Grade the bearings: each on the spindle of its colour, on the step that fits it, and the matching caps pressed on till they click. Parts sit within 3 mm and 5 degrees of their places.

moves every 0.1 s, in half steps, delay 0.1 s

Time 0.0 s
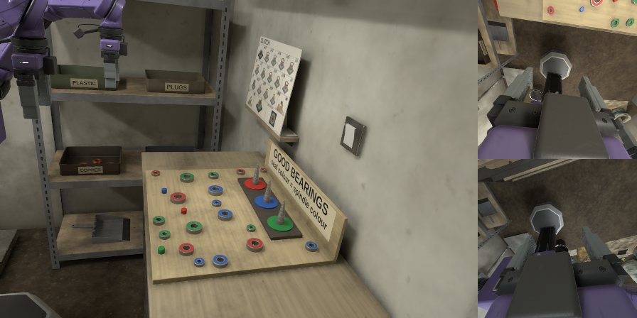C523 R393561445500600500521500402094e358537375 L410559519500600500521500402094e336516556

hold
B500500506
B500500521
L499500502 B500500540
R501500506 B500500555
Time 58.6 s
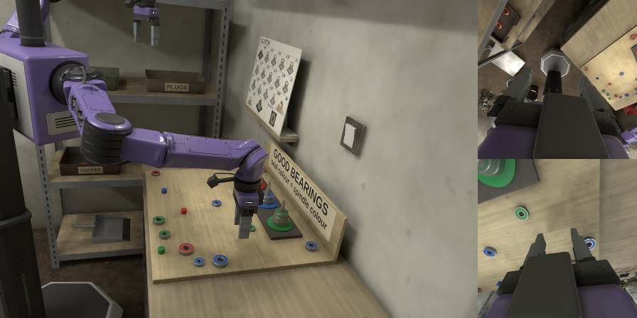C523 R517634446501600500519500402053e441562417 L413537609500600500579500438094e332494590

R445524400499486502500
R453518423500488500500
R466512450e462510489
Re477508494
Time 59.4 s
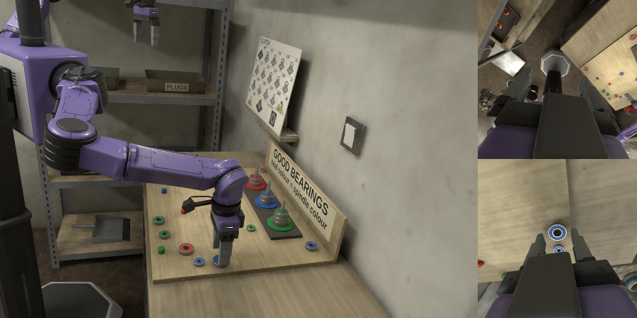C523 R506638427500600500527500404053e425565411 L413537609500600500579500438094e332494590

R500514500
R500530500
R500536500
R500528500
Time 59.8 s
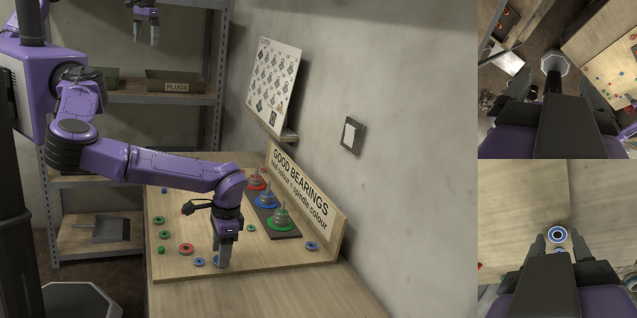C523 R506641427500600500527500404053e426565411 L413537609500600500579500438094e332494590

hold
hold
hold
R500500500500500500476
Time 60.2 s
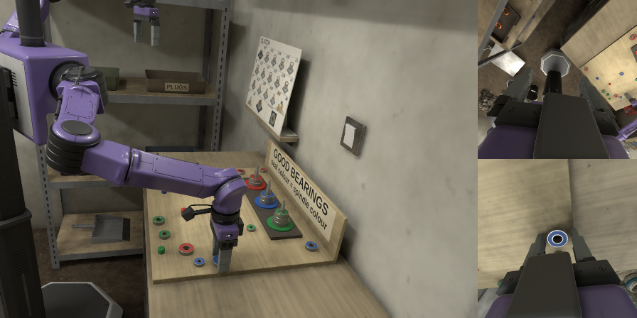C523 R506644427500600500527500404053e426566412 L413537609500600500579500438094e332494590

hold
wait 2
R501498503
R503484509500498500500
R510466521e509492501
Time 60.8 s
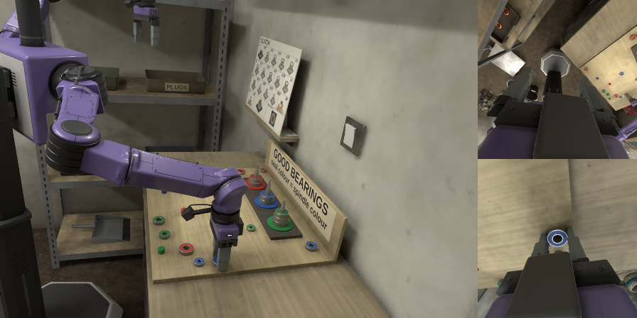C523 R506644427500600500527500404039e426566412 L413537609500600500579500438094e332494590

R522446549500494500500e523490506
R533434576500494500500
R542434598500492500500
R547440606500492500500
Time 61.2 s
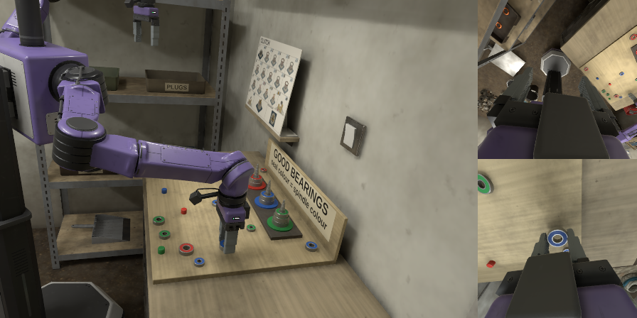C523 R510635436500600500530500405039e429564412 L413537609500600500579500438094e332494590

R550446611500492500500
R549450613500494500500
R550454616500494500500
R550458616500494500500
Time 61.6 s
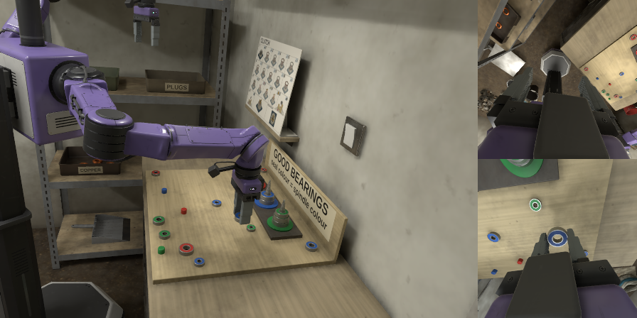C523 R519625455500600500534500406039e442560417 L413537609500600500579500438094e332494590

R551462617500492500500
R553468618500492500500
R553474618501492498500
R554478621501494498500
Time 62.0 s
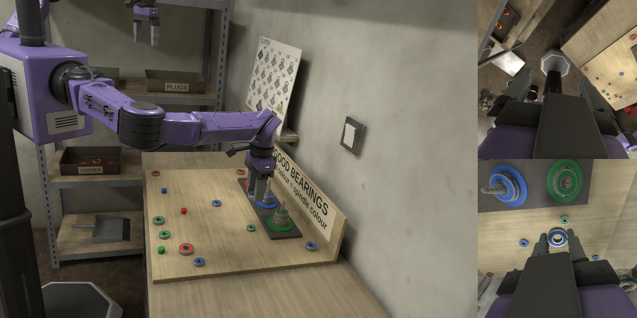C523 R528619476499600499538500408039e456557428 L413537609500600500579500438094e332494590

R552484620501492498500
R550492616
R542502596501494498500
R532506570501496498500
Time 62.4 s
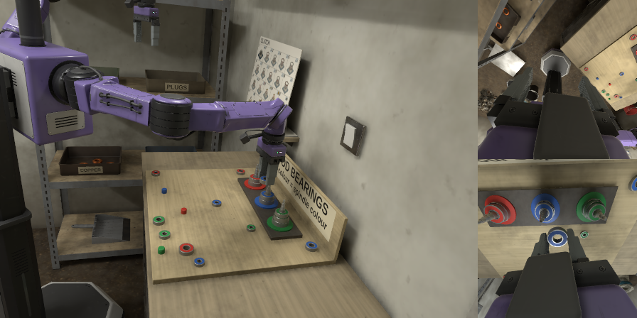C523 R537617497499600500542500409039e469555444 L413537609500600500579500438094e332494590

R518506538
hold
hold
hold
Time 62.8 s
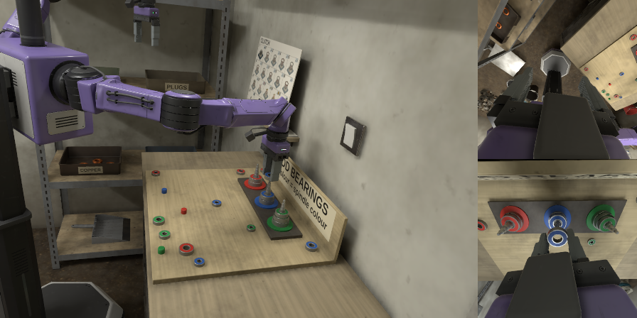C523 R540618504500600500543500410039e473554453 L413537609500600500579500438094e332494590

hold
R500514500
R500532500
R501554498
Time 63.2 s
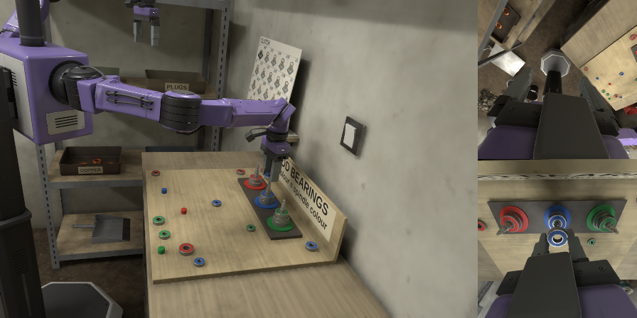C523 R540619504500600500543500410039e473554453 L413537609500600500579500438094e332494590

R500564500
R500558500
R500544500500502500500
R500526500500516500500
